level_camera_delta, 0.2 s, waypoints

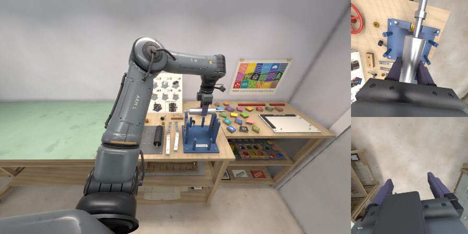R 298 343 -384, 0 100 0, 12 0 -99, 94. L 160 386 576, -1 100 0, 1 0 -100, 39. Base. Head 83 36. Camera 603, 0 59 80, 100 0 0

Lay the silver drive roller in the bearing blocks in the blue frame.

R500500500500500500500 L504518500500501500461 B500500500 E500500
